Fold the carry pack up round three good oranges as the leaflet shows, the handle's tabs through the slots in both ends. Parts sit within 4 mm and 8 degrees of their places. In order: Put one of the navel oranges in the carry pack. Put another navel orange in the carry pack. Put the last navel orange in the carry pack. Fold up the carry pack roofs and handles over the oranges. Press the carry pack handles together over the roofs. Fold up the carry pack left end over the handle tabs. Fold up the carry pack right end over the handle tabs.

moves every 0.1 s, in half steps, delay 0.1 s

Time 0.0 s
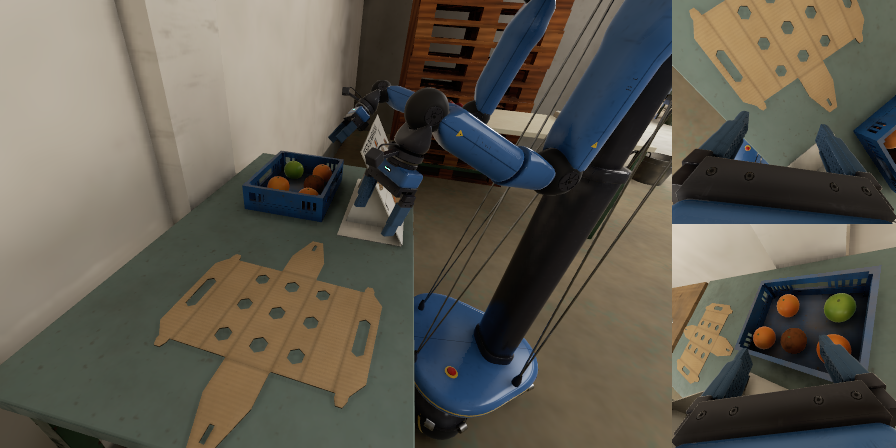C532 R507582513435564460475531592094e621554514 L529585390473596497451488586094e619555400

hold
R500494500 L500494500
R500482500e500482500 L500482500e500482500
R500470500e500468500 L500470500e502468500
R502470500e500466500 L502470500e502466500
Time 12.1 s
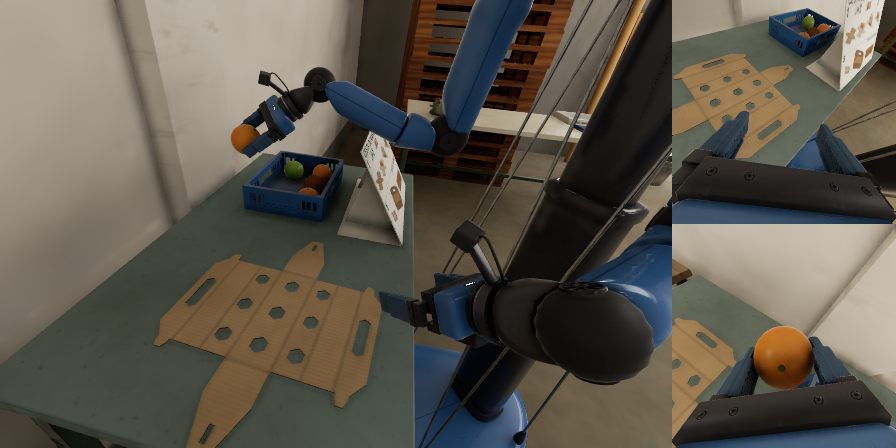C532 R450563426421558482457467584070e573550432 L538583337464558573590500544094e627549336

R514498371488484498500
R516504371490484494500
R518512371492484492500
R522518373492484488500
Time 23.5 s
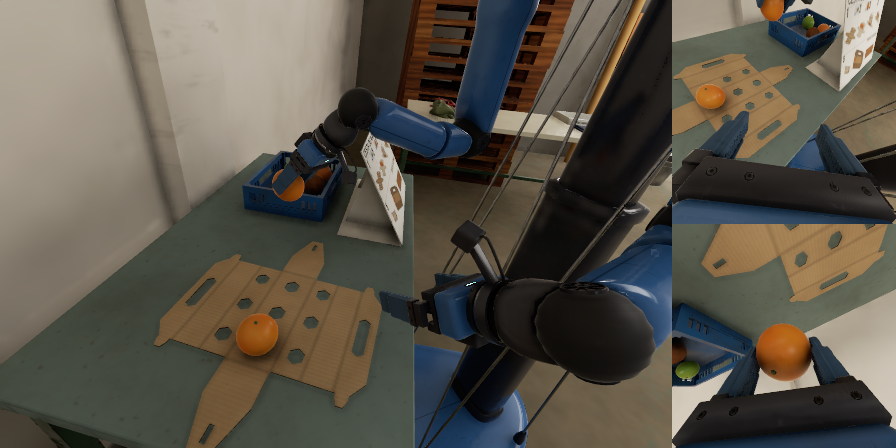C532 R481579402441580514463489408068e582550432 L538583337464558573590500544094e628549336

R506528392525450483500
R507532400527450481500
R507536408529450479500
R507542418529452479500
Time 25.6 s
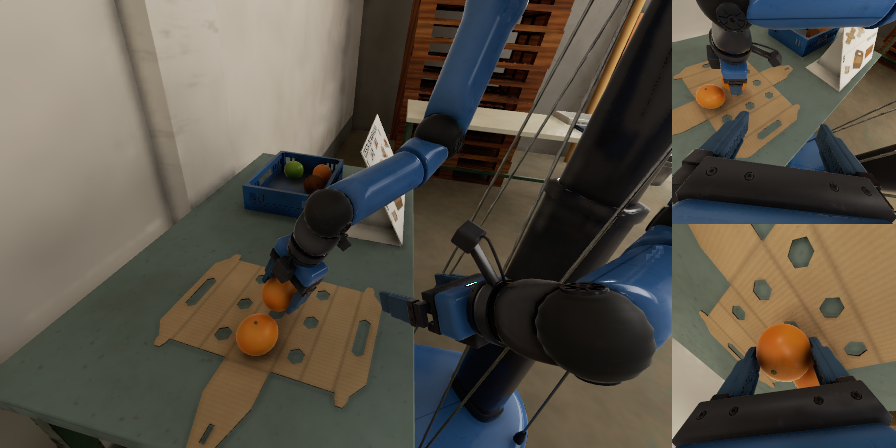C532 R482616362463592514568537436068e559544409 L538583337464558573590500544094e628549336

R490532508
R494524508500500500518
R498512504
hold
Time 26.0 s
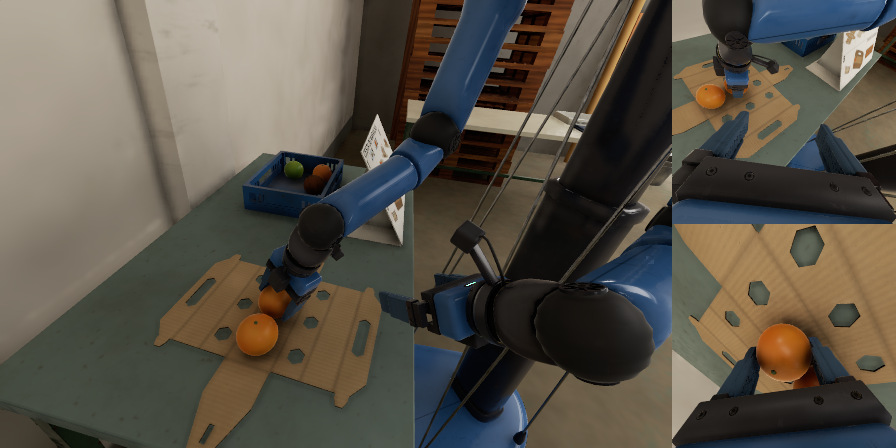C532 R480622363463592514568537436072e557544408 L538583337464558573590500544094e628549336

hold
hold
hold
hold
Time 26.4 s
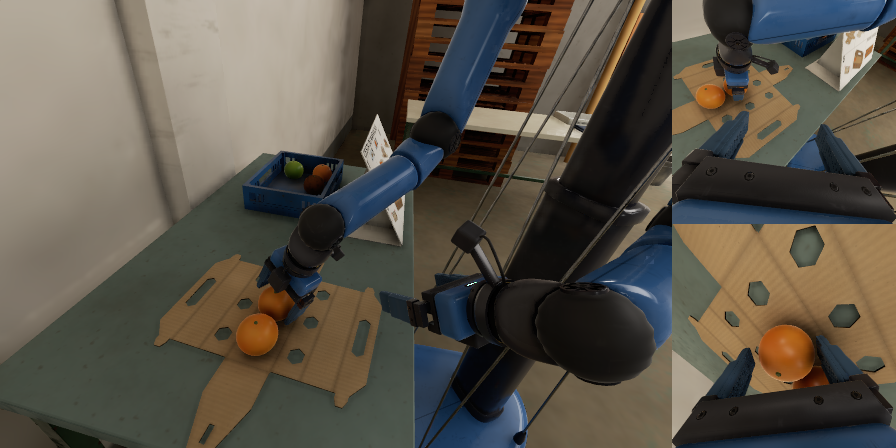C532 R481622363463592514568537436086e557544408 L538583337464558573590500544094e628549336

hold
R508476494
R514450488500502500496
R518430489496510502500
R518420497492524506500
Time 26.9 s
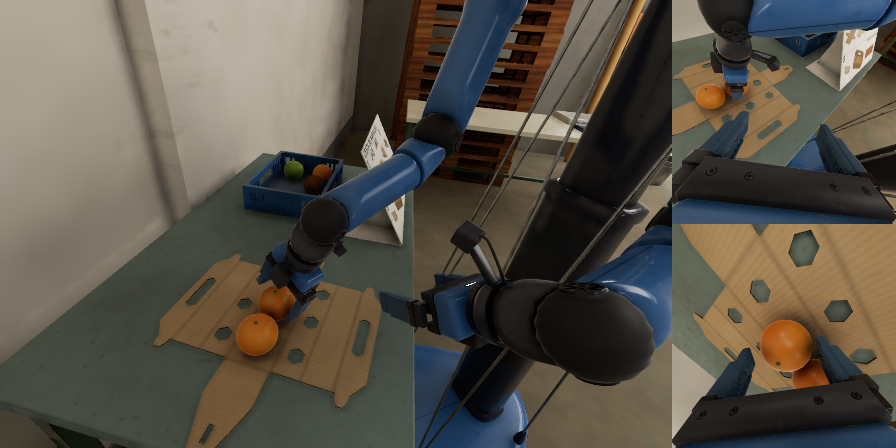C532 R483613361463592514565536434086e560545410 L538583337464558573590500544094e628549336

R513424520484542511500
R506434544478558513500
R503440572475566515500
R503444596475568517500
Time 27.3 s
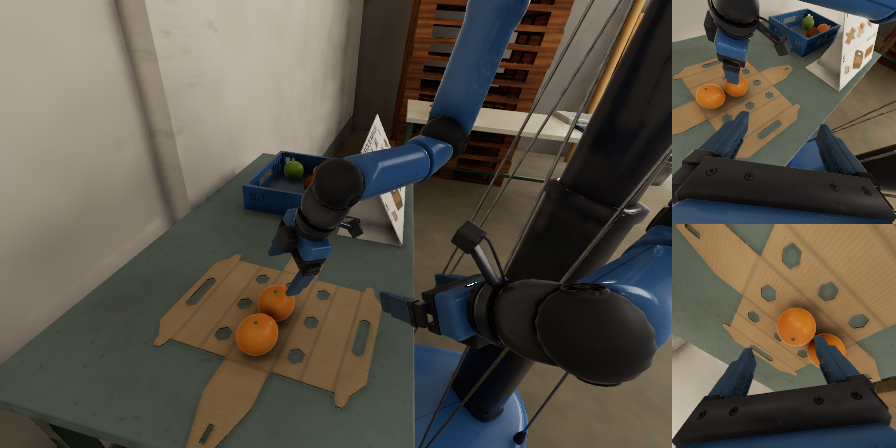C532 R485597370460590515531528409082e566547417 L538583337464558573590500544094e628549336

R506452612477564517500
R506460620479560515500
R506468626480558513500
R506472628484556513500
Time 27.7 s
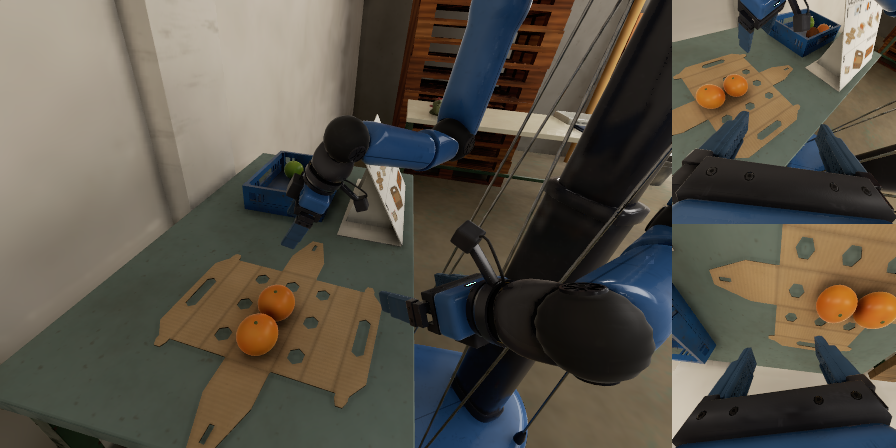C532 R486588395458589518484512402082e576550428 L538583337464558573590500544094e628549336

R509478630488552512500
R509482630488550510500
R511486632490550508500
R511490632492550508500
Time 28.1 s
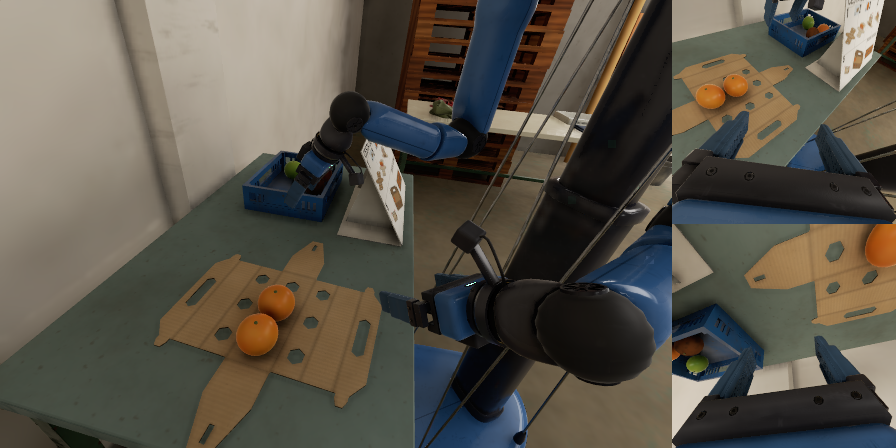C532 R488584420459588524452502412082e586550433 L538583337464558573590500544094e628549336

R511492632492550508500
R511494632492550506500
R511498630492550504500
R511502630492550504500
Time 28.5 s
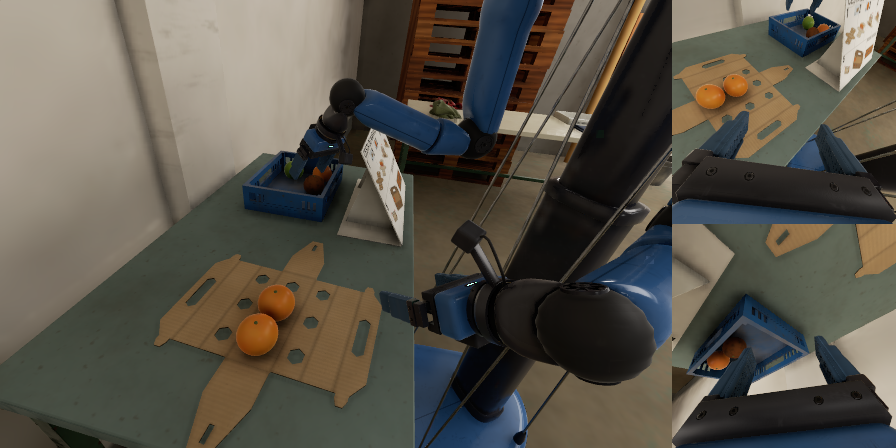C532 R490582448465588532424493435082e587550431 L539583337464558573590500544094e628549336

R513506632494552504500
R513508632492552504500
R513512630490554502500
R514516628488556502500
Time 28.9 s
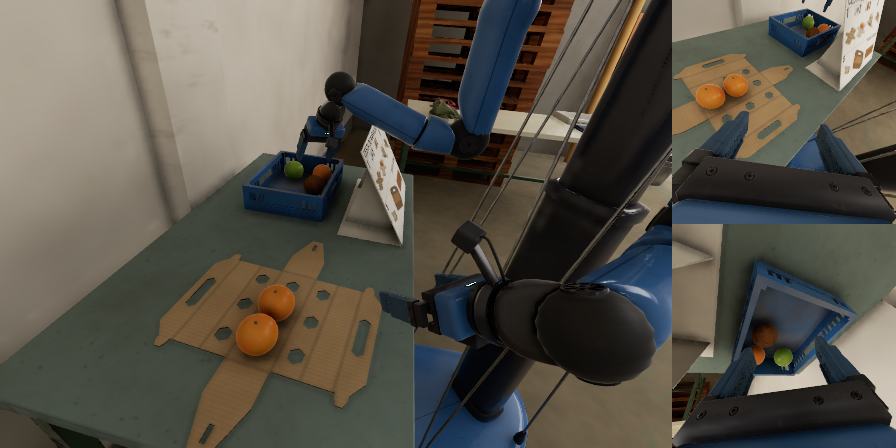C532 R492584476476590537406487469082e579550432 L538583337464558573590500544094e628549336

R514518626486558502500
R514522626486562502500
R514528620484564501500
R514534612480568501500
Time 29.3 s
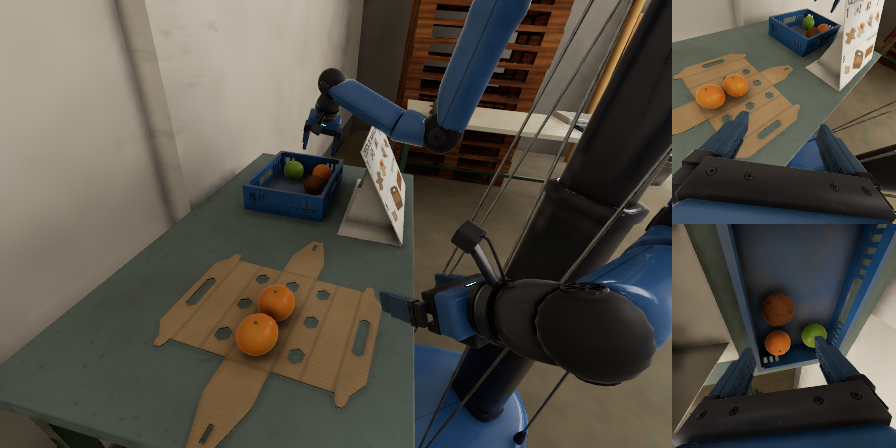C532 R495588503490594534402485515082e565548442 L538583337464558573590500544094e628549336

R511536596480570501500
R511538578480570499500
R510538556480564499500
R507534534484556499500
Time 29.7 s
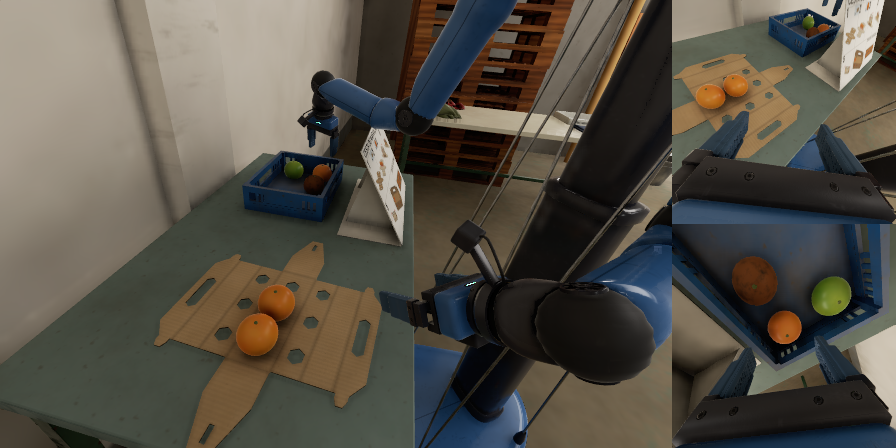C532 R497597522505598520423492563082e552541458 L538583337464558573590500544094e628549336

R505526518488544496500
R502518508490532496500
R502510504494518498500
R502504502498508500500
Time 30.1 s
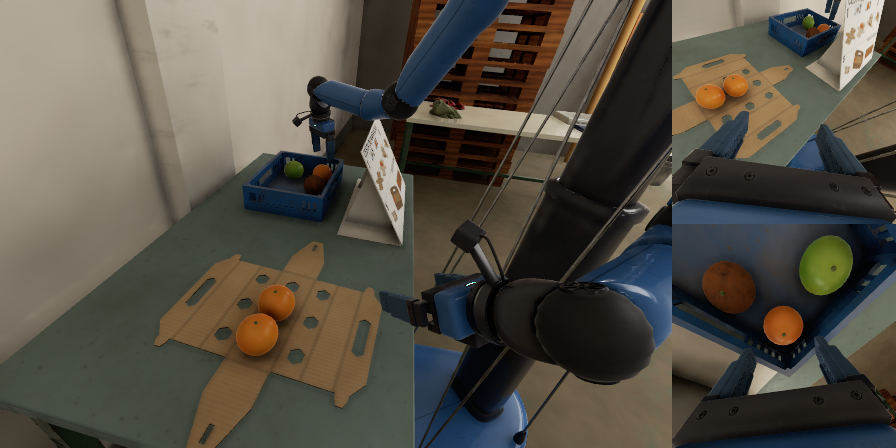C532 R498602526512599508446500584082e547536465 L538583337464558573590500544094e628549336

hold
hold
R498530500
R496562502
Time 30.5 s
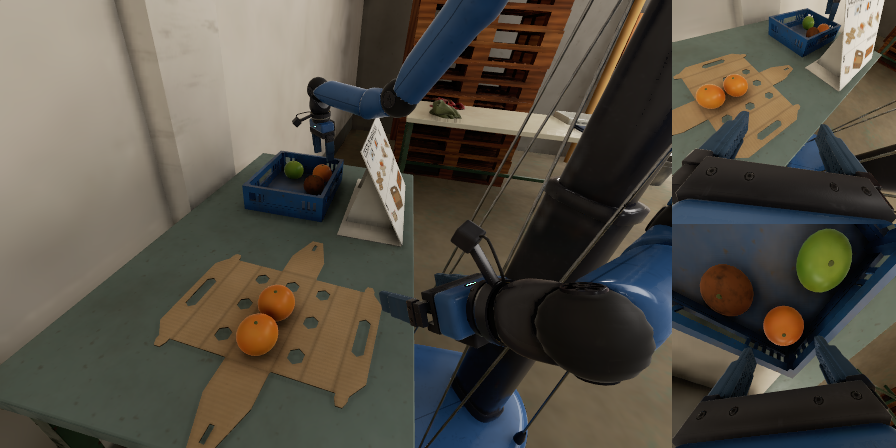C532 R498603526512599507447500585082e547536466 L538583337464558573590500544094e628549336

R496572502
R498568500500500500495
R500556500
R502540500502500502495
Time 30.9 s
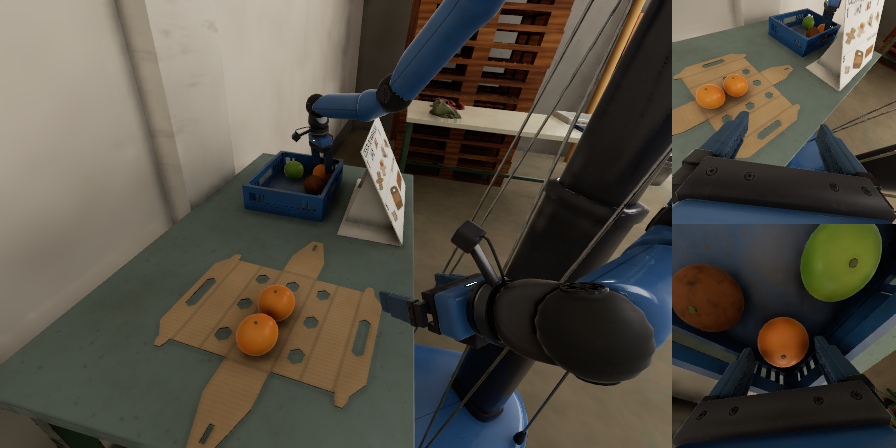C532 R498620526513599506447501585082e543532469 L538583337464558573590500544094e628549336

R500518500
R502504498500500500495
R500498500
R500500500500500500495
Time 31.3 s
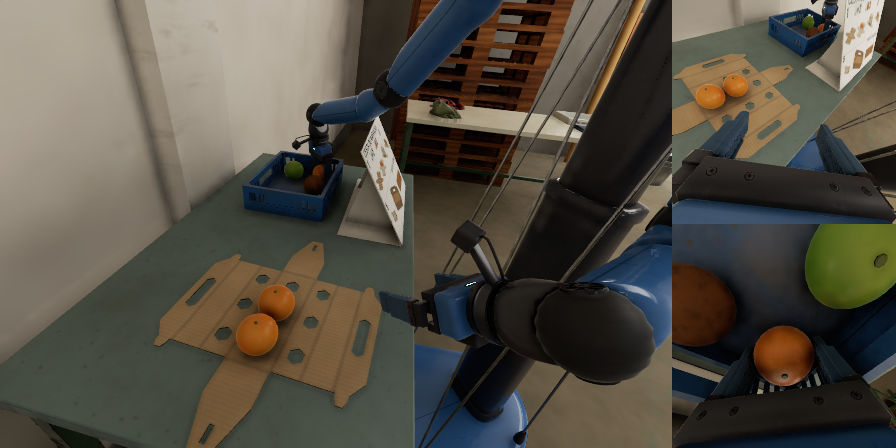C532 R498622526512599507447500585077e542532470 L538583337464558573590500544094e628549336

hold
hold
R500500500500500500495
hold
R500500500500500500495
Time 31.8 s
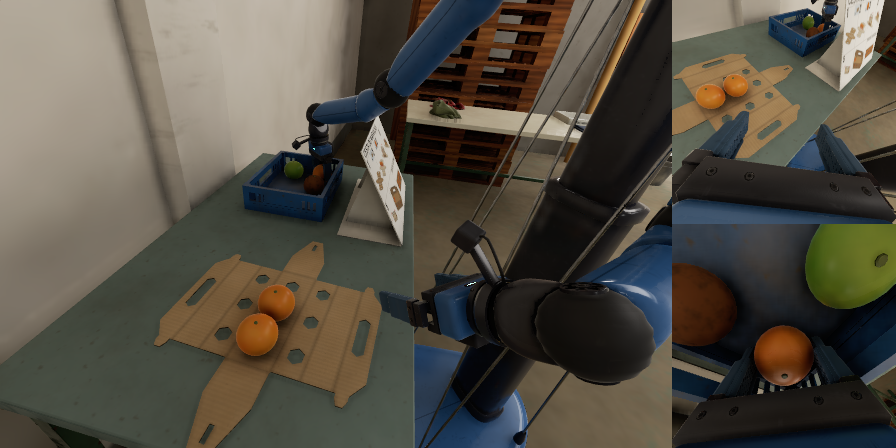C532 R498622526512599507447500585074e542532470 L538583337464558573590500544094e628549336

R500500500500500500504
hold
hold
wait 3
R500500500500500500504
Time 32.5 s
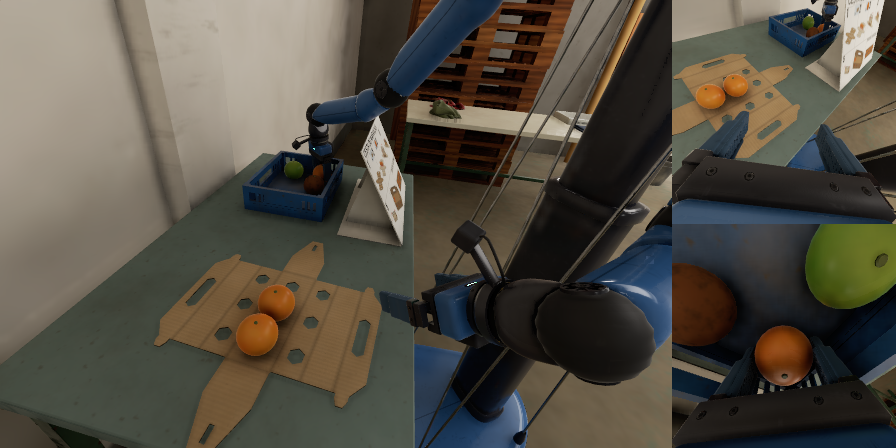C532 R498622526512599507447500585071e542532470 L538583337464558573590500544094e628549336

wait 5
R500502502
hold
hold
hold
R500474500
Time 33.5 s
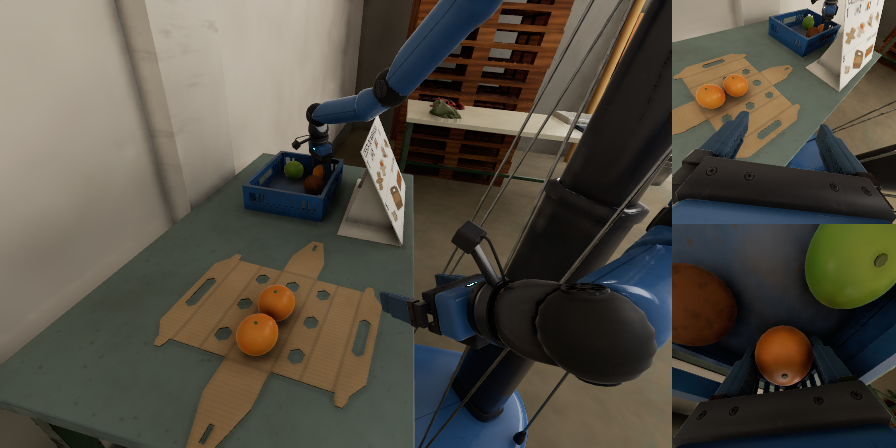C532 R498622526512599507447500585071e542531470 L538583337464558573590500544094e628549336

R500444500
R500418500
R500404494500496500500
R499410474500480500500
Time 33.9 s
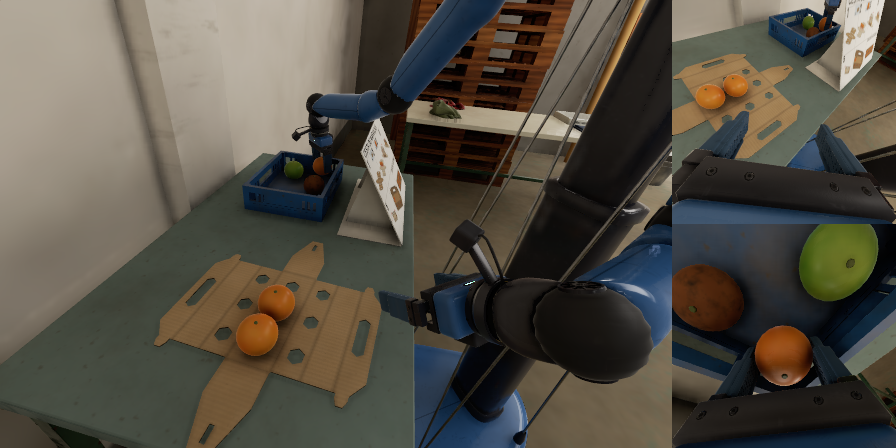C532 R497609526512599507447500585071e547536465 L538583337464558573590500544094e628549336

R496428446500464500500
R493452412500458498500
R490470386498460498500
R490482374498466498500
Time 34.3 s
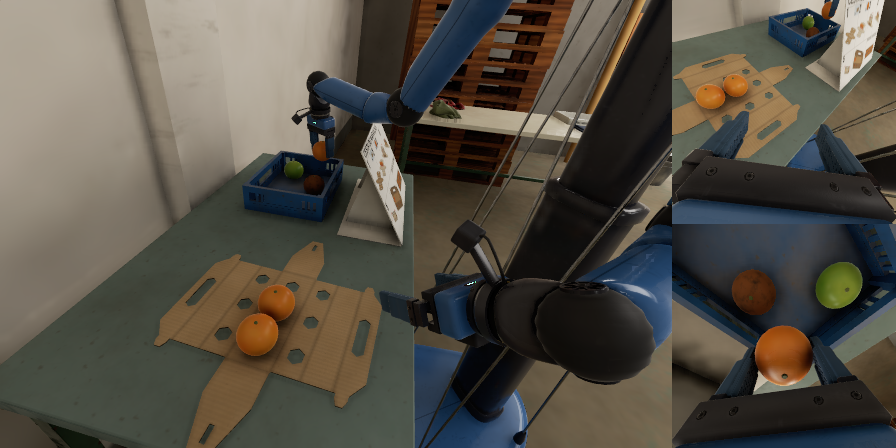C532 R496595512509599511427500568071e553543453 L538583337464558573590500544094e628549336

R490486372500470500500
R490490372500472500500
R492492372498472500500
R490494372498474500500
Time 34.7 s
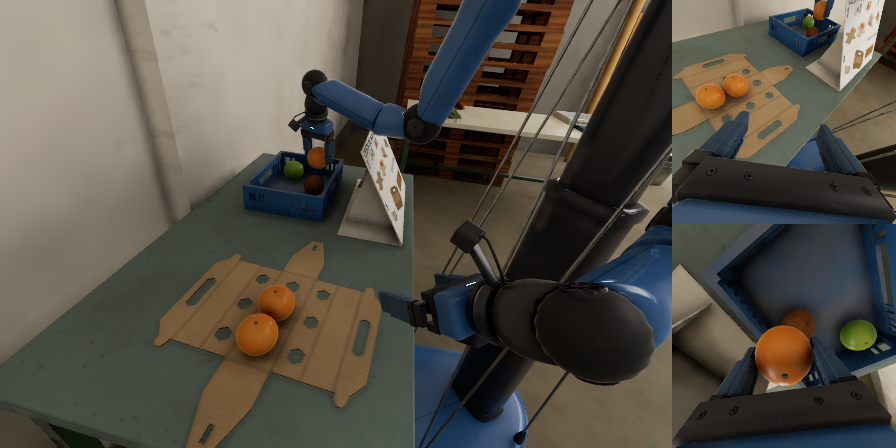C532 R494593484507599513414500550071e562548440 L538583337464558573590500544094e628549336

R490498372498476500500
R490500372498476500500
R490500372498476500500
R490502372498478500500
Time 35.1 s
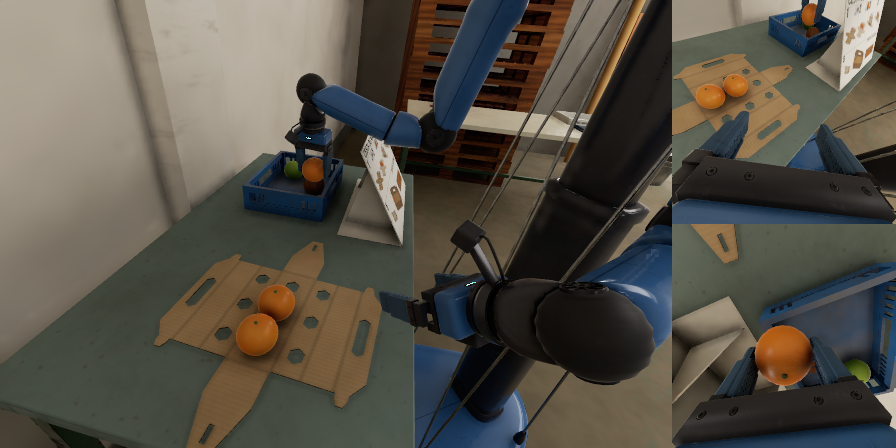C532 R492592457504599513406500533071e567549433 L538583337464558573590500544094e628549336

R487504370498478500500
R489508370498476500500
R490510372500474500500
R490512372500474500500
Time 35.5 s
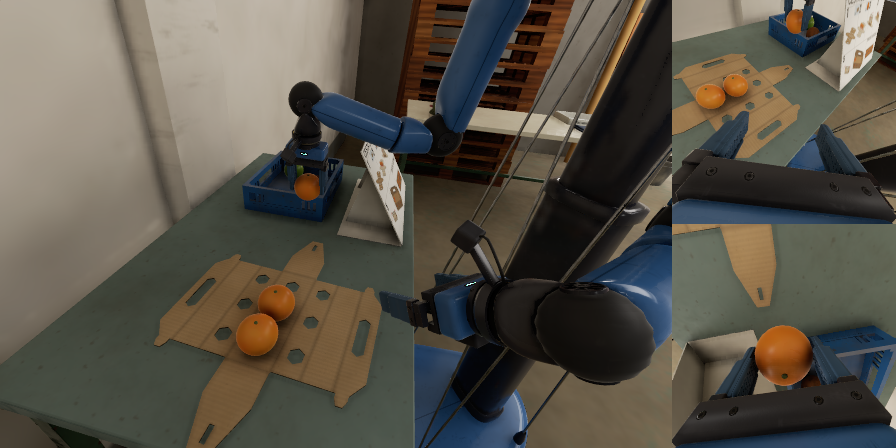C532 R490593429502599514401500516071e567549429 L538583337464558573590500544094e628549336

R488516372498474500500
R488524372498470500500
R490530376498468500500
R492536388498466500500
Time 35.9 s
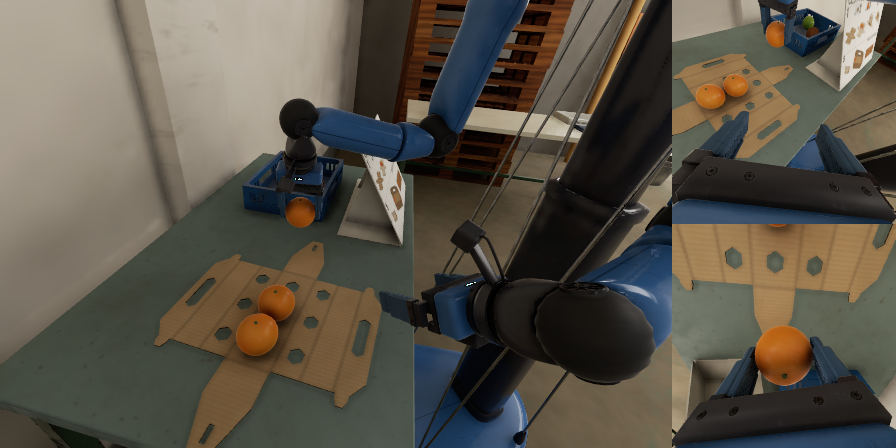C532 R488599398499599515400500492071e561547423 L538583337464558573590500544094e628549336

R493542406498466500500
R494544436498468500500
R497540464498474500500
R499526484498484500500
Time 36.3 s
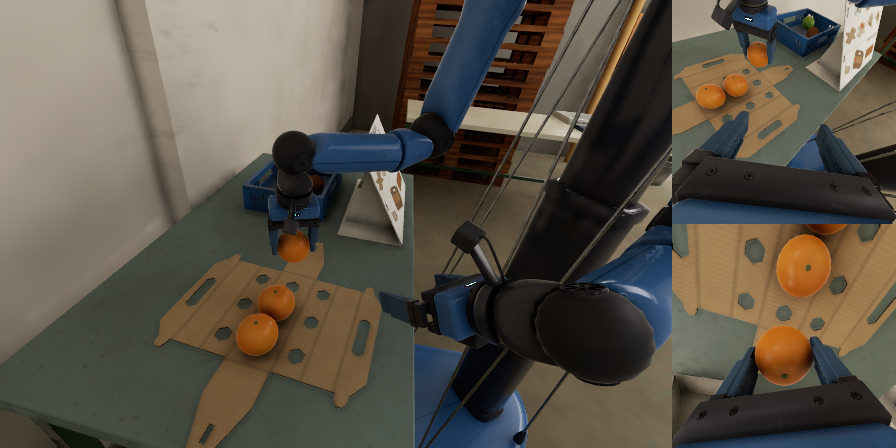C532 R487608384496599513405500469071e558546417 L538583337464558573590500544094e628549336

R498510494498492500500
R500502496
R500500498
hold
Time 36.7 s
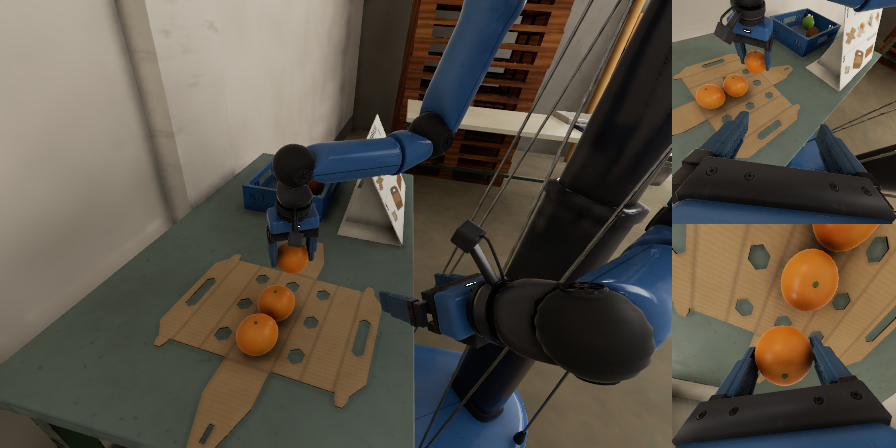C532 R487610383496599512406500466071e557546417 L538583337464558573590500544094e628549336

hold
R500520500
R500544500
R502550500
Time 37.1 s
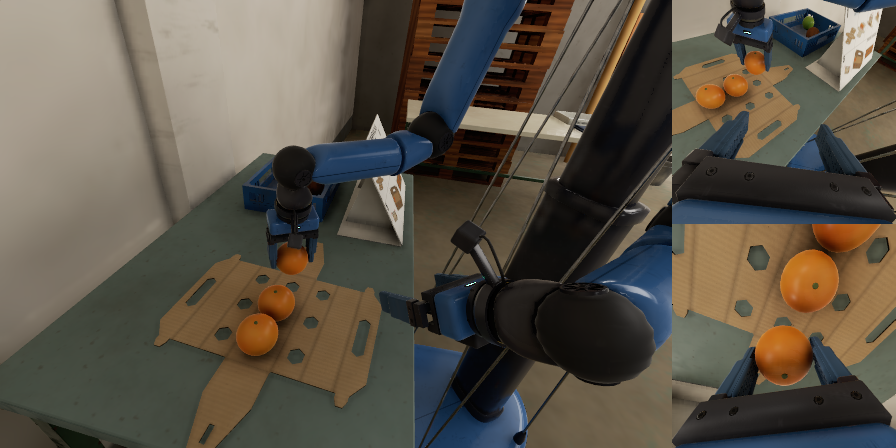C532 R486615383496599513406500466071e557545417 L538583337464558573590500544094e628549336

R500544500
R500534500
R502524500500500502515
R502512500
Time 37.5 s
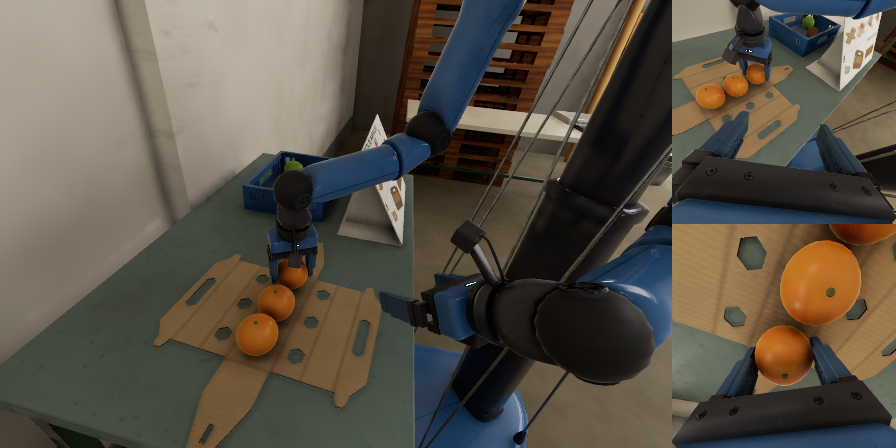C532 R486623383496599513406500466071e555545416 L538583337464558573590500544094e628549336

hold
hold
hold
hold
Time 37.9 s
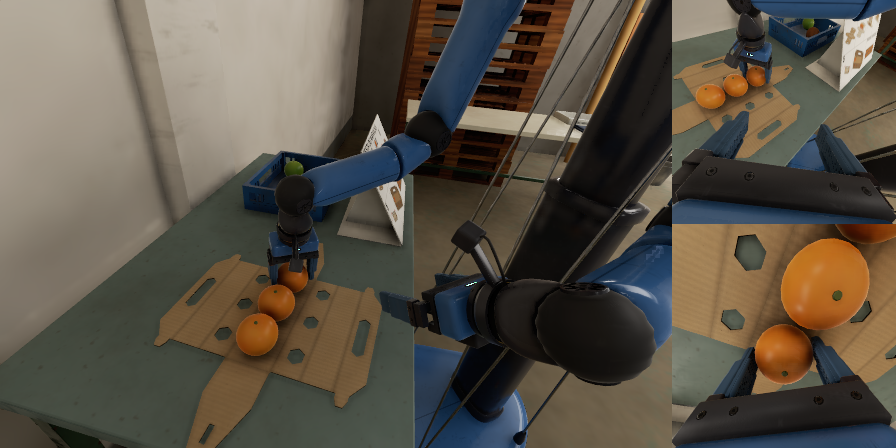C532 R487623383495599513406499466086e555545416 L538583337464558573590500544094e628549336

hold
R500500500
hold
hold
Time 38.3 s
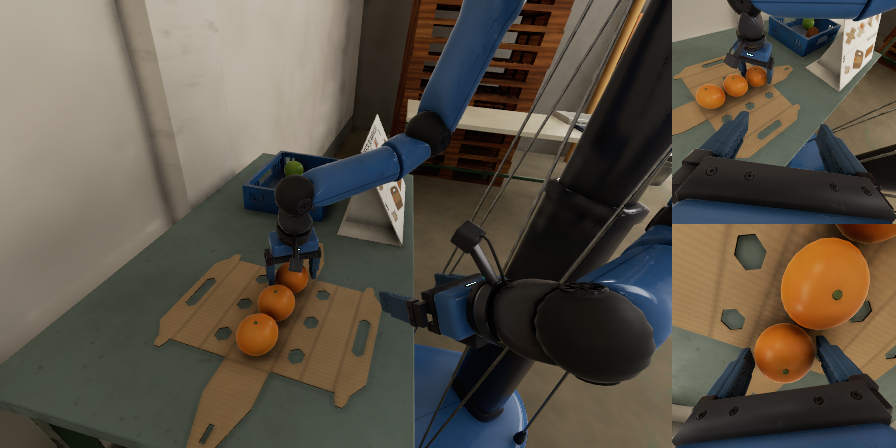C532 R487624383495599513406500466086e555545416 L538583337464558573590500544094e628549336

R500476500
R500452500
R500436498492500502500
R496432496480498505460
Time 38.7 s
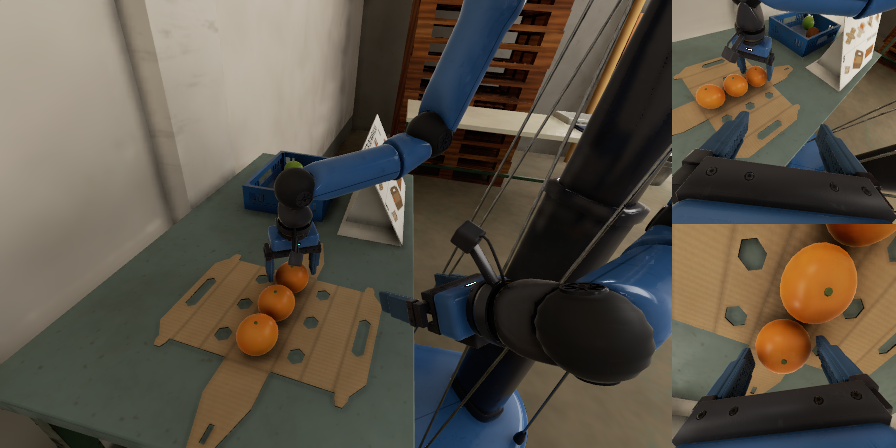C532 R486617383494599512406499466086e558546418 L538583337464558573590500544094e628549336

R490442490460500507460
R481456485444502506460
R473458483436504500500
R463454481436506492460
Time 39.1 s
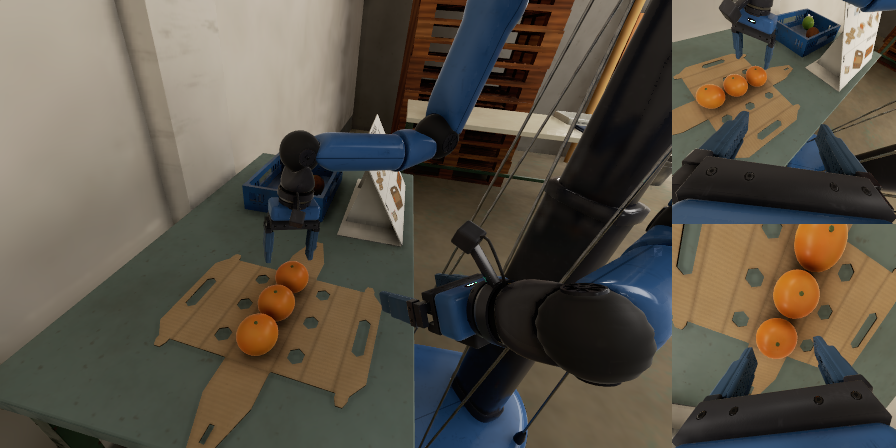C532 R483604380491596473406483471058e563548424 L539582337464558573590500544094e628549336

R447446482439506480500
R435438482445502470500
R425434483455496466500
R423434485461490467500
